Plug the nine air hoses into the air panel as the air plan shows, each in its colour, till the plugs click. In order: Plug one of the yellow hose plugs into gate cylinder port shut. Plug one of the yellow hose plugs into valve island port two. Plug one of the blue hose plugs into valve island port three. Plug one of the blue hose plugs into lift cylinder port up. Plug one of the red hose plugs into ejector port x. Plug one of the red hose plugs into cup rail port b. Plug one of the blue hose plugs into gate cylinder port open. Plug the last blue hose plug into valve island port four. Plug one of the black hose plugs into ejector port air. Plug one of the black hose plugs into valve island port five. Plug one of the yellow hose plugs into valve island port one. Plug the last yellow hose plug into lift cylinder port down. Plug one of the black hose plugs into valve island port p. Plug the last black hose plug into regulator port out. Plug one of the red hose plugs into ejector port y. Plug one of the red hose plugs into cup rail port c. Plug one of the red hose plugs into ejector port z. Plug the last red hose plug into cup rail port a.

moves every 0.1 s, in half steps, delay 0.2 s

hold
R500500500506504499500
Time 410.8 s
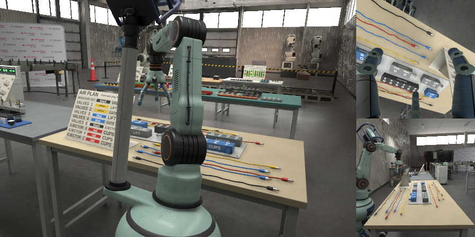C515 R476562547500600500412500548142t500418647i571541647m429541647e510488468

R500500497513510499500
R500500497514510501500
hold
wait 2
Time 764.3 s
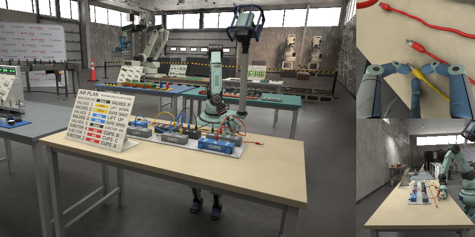C515 R597628633549582471430557542023t500481633i517510633m483510633e566500691

Rt500504500i496497500m504498500
Rt500504500i495497500m502499500
Rt500500499i498499498m502499498
R500502500t500502498i496498496m505497496
Rt500503497i494498495m507497495
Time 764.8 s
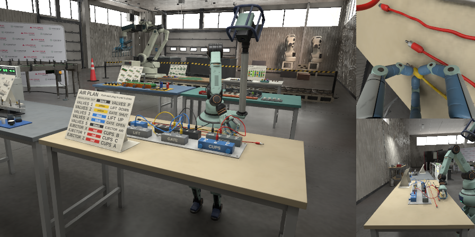C515 R597628632549582471430557542013t500486633i513507634m486508633e566500691

hold
Ri492498495m508496495
hold
hold
hold
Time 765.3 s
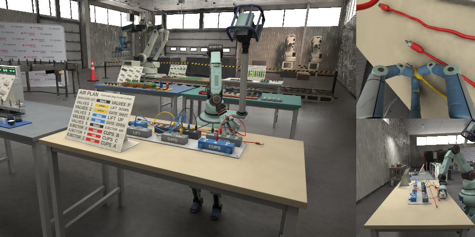C515 R597628632549582471430557542011t500488630i513506633m487507633e566500690

hold
Ri491499495
Rt500500501
R500500500
R496490502m509498494
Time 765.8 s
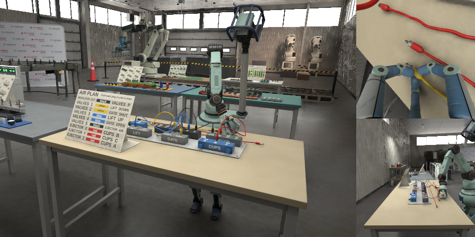C515 R597628632549582471430557542011t500489630i513506632m486507633e566500690

R492474504i491499494
R488454506
R483434510
R477414515
R473400517500502503500
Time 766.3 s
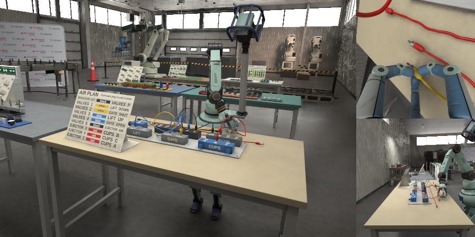C515 R595621633549582470430558542011t500488631i513506632m486506632e566494700

R471390519505504506500
R471390516507506510500
R469388509509506511500t500499501
R467390501511508513500
R462398480511508513500
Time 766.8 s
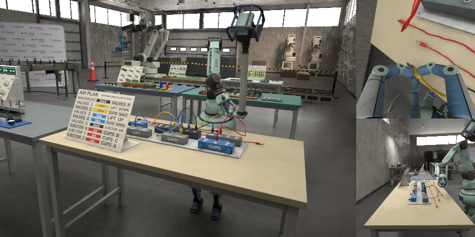C515 R587593638544585471428553546011t500488631i513506632m486506632e569485726

R462412457509508511500
R466442441507506510500m510499494
R474472437505504506500i490499494
R486488455502502504500
R495496484
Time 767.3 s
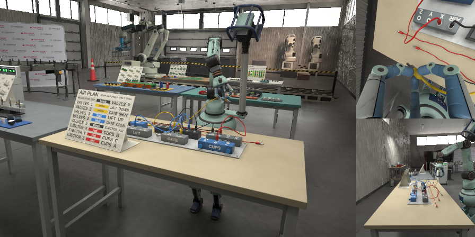C515 R577571629533591475427541554012t500487631i513506632m487507632e569486724

hold
Ri490500494
hold
Rt500499501
B501499500
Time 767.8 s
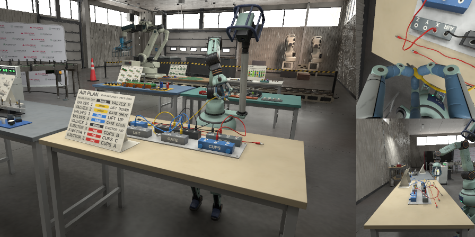C515 R576570625532592475427540555012t500487631i513506632m486507632e569486722

B508494502
B520486504
R494502495 B531478507
B538473508
B541471508
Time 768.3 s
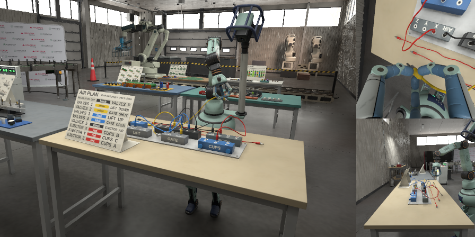C515 R571570622531592475426540554012t500487632i513506632m486507632e561486718

B539473508
B533477507
B524484505
B511492503
hold
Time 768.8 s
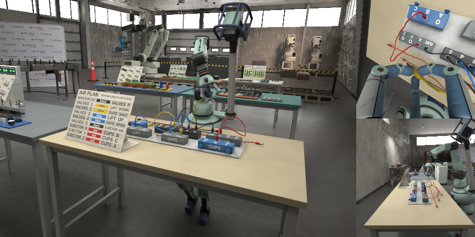C515 R552570610533592477425540552012t500487632i513506632m486507632e540486706

R506498505m510498493
hold
hold
hold
hold
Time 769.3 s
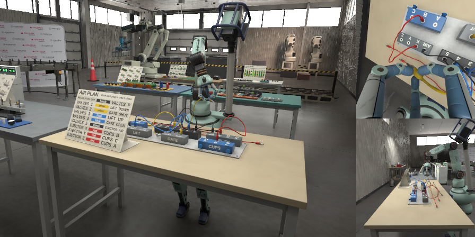C515 R551570609533592477425540552012t500487632i513506632m486507632e540486706

hold
R470500503507506507500
R441498507514512518500
R417498509523518526500
R403498511530524534500
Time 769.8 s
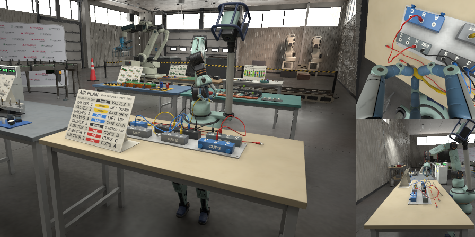C515 R547570610528594479425535555012t500487632i512506632m486507632e540486705

R399500510536528539500
R400500509539530541500
R404500507543530539500i491499494
R405502508546528536500
R405512512547528534500
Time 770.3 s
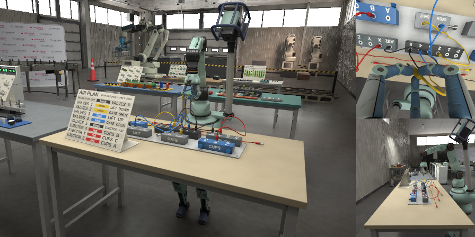C515 R523570613499600502434497575012t500486632i512506632m486507632e538489695

R404524517547530531500m510499494
R411546524547528527500
R422568532545524523500
R446588540533518516500
R472598542517510510500
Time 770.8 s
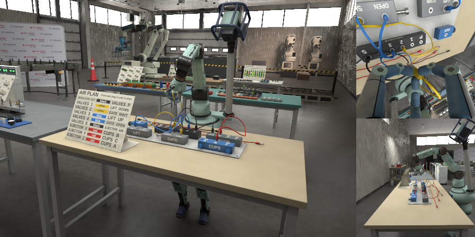C515 R494577619478584550465445576013t500486632i513506632m487507632e529506668

R491594543
R501582536
R504562525
R504544518t500504497i492496495m508496495
R503522510
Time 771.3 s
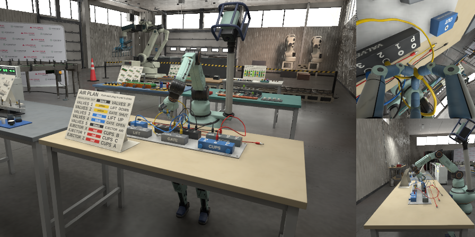C515 R489600630477575562474434571013t500486632i513507632m487507632e526511664

hold
R501500498
hold
Rt500502500
hold
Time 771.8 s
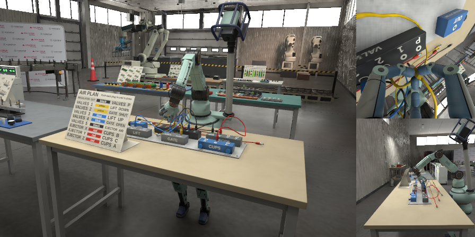C515 R490604632477576561474435571010t500489630i513505632m487506632e526511664

hold
hold
hold
hold
R500502500
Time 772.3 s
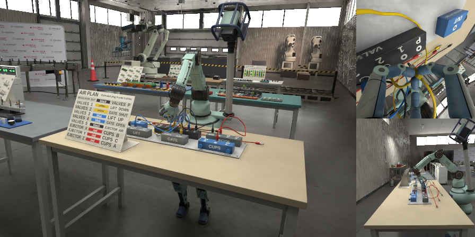C515 R490604632477576561474435571010t500490630i513505632m487506632e526511664

R500506500
R500508500500500503500
R499510502
R500510500499500502500
R498510499498500503500
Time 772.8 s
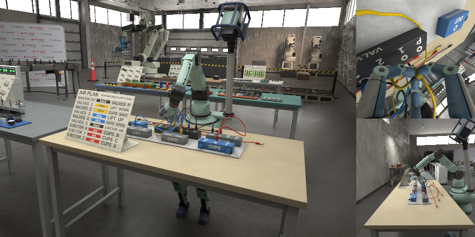C515 R490606632476575561474434571010t500490630i513505632m487506632e526511663

R500510500m509497495
R499510502500500503500
R499510502500500503500
R500510500499500502500i491498495
R500508500499500502500
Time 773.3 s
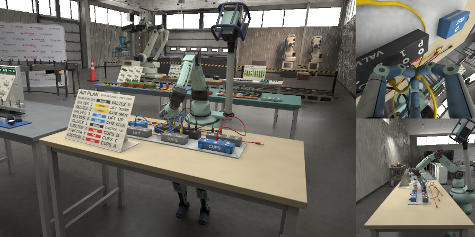C515 R489608632474575561476434571010t500490630i513505632m487506632e526512662

R500506500499500502500
R500504500
R500504500
R500506500
R500506500
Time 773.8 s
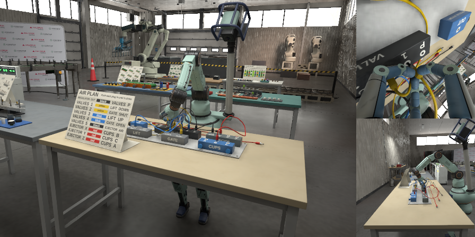C515 R489610632474575560477434572009t500490630i513505632m487506632e526512662

R500500500t500501500m509496495
hold
hold
hold
hold
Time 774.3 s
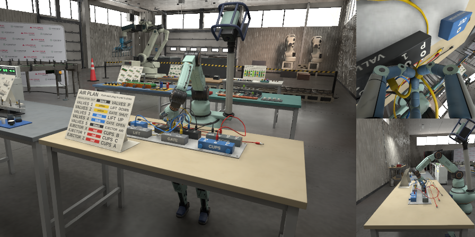C515 R489610632474575560477434572009t500490630i513505633m487506633e526513662

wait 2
R501502498
R501502496
R501504496
R500506497i491497495
R500508500
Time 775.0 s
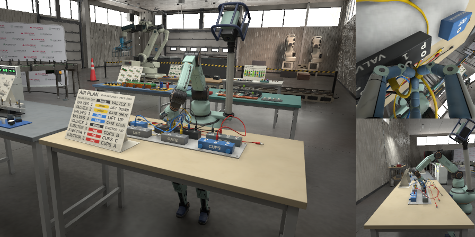C515 R489611631474575560477434572009t500490630i513505633m487506633e526513661

R500510500t500502500
R500510500
R500510500
R500512500i490497494
R499512502
